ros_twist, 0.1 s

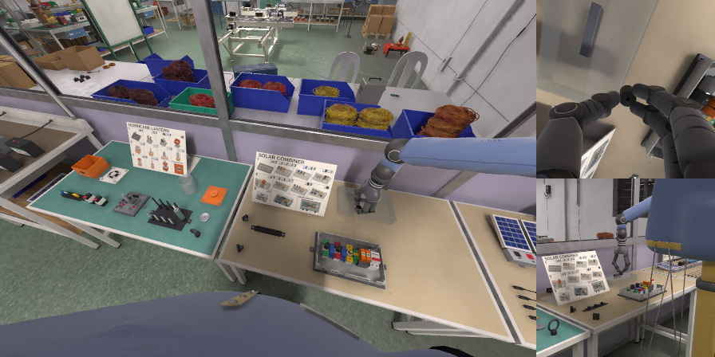R 701 -316 124, -1 0 -100, -94 -33 1, 14, tips 0 -19 176, 15 18 177, -15 18 178. Base. Camera 132 11 906, 62 16 -77, 24 -97 -1

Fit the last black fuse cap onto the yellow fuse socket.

twist: {linear: {x: -0.120, y: 0.023, z: -0.001}, angular: {x: 0.00, y: 0.00, z: 1.41}}
gripper: {position: 0.000}
thumb: {thumb_x: 0.000, thumb_y: 0.000, thumb_z: 0.000}
index: {index_x: 0.000, index_y: 0.000, index_z: 0.000}
middle: {middle_x: 0.000, middle_y: 0.000, middle_z: 0.000}
cmd_vel: {linear: {x: 0.000, y: 0.000}, angular: {z: 0.00}}
